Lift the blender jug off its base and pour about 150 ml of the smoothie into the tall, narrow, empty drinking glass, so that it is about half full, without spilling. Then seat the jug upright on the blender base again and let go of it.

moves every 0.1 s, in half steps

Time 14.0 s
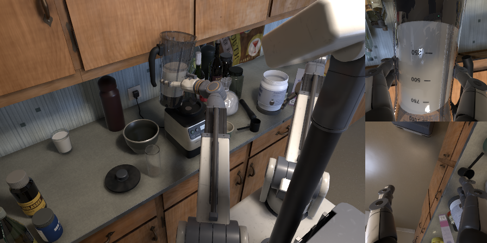C538 R626675491500600500419500559126t500425646i512574647m488574647e618624469 L486642506435517574424479438101t500559646i512441647m488441647e525637437

L422502468488520528500
L422514468490520528500
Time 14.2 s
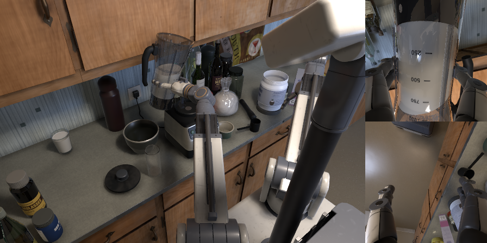C538 R626675491500600500419500559126t500425646i512574647m488574647e618624469 L477644503439514578422469445101t500559646i512441647m488440647e516639431

L422526468490520528500
L422538468492520529500
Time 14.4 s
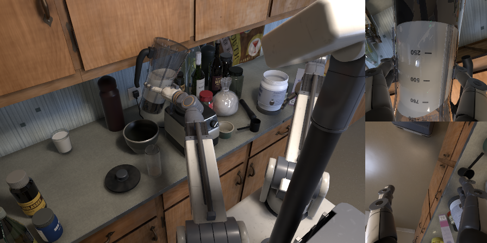C538 R626675491500600500419500559126t500425646i512574647m488574647e618624469 L469648500444511582422459453101t500558646i512440647m488440647e508644426

L420544467494520530500i500525501m500525501
L420546467494518528500
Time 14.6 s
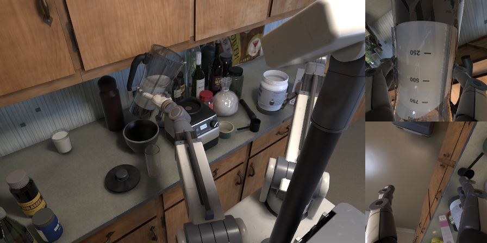C538 R625675491500600500419500559126t500425646i512574647m488574647e618624469 L460654497449507586424449459101t500557646i512440647m488439647e498650421

L419546466494516528500
L424544468496516524500i500524501m500525501
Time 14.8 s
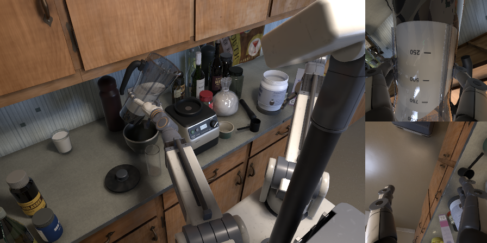C538 R625675491500600500419500559126t500425646i512574647m488574647e618624469 L451660494454505589427441465101t500557646i512440647m488439647e490656416

L443530475498512518500
L464512481502506511500
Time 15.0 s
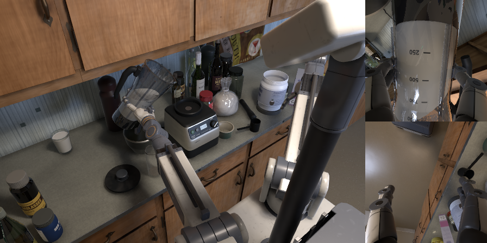C538 R625675491500600500419500559126t500425646i512574647m488574647e618624469 L445664491457503590429437468101t500556647i512439646m488438646e482661413

L476506483501504509500
L478510484499506508500
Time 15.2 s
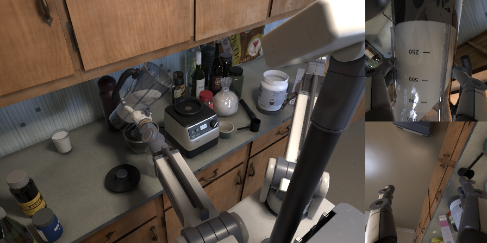C538 R626675491500600500419500559126t500425646i512574647m488574647e618624469 L443665490458501591431435469101t500556647i512438646m488438646e480663412

L476510485500506506500
L471512481500506506500
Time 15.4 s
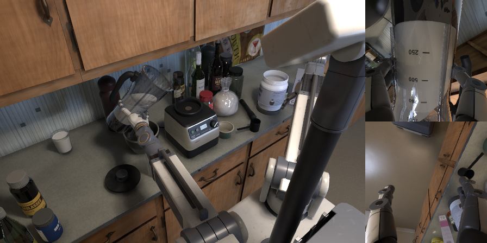C538 R625675491500600500419500559126t500425646i512574647m488574647e618624469 L440667489460500592432433471101t500556647i512438646m488437646e476665410

L455524465498508512500
L439536446499510515500
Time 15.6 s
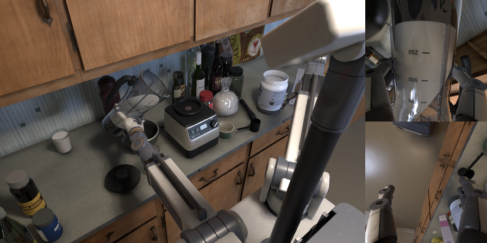C538 R626675491500600500419500559126t500425646i512574647m488574647e618624469 L434671485464500593434429474101t500555647i512438646m488437646e472668408

L433540433501510515500
L437538428503510514500
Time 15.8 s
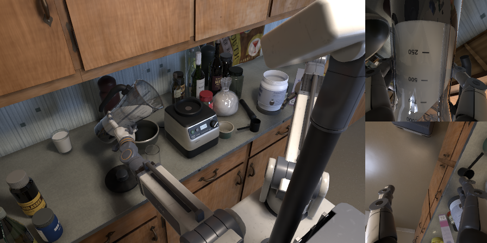C538 R625675491500600500419500559126t500425646i512574647m488574647e618624469 L427677477467497594437426476101t500555647i512438646m488437646e464673402

L443536428504508512500
L449534430503508510500
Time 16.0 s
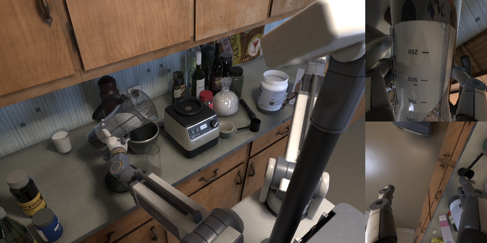C538 R625675491500600500419500559126t500425646i512574647m488574647e618624469 L421682470470495595439424477101t500555647i512437646m488437646e458678396

L457528436501506509500
L465522443502506507500
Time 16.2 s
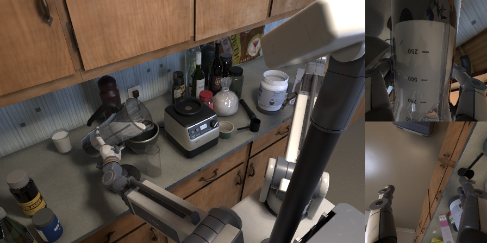C538 R625675491500600500419500559126t500425646i512574647m488574647e618624469 L416686463473494596441422479101t500555647i512437646m488437646e453681390

L472516454502504505500
L478512462501504503500
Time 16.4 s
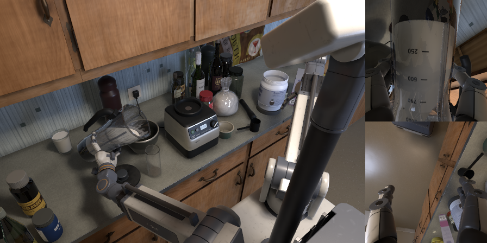C538 R625675491500600500419500559126t500425646i512574647m488574647e618624469 L413688459474493596442421479101t500555647i512437646m488436646e449684386

L485504471501502503500
L490500480501502503500
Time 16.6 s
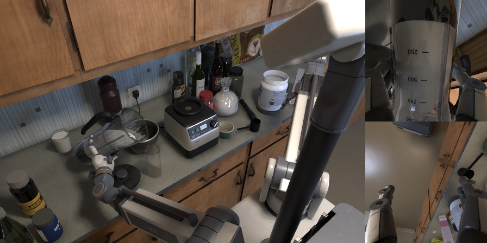C538 R625675491500600500419500559126t500425646i512574647m488574647e618624469 L412689456475493597442421479101t500555647i512437646m488436646e447686383

hold
L501492496
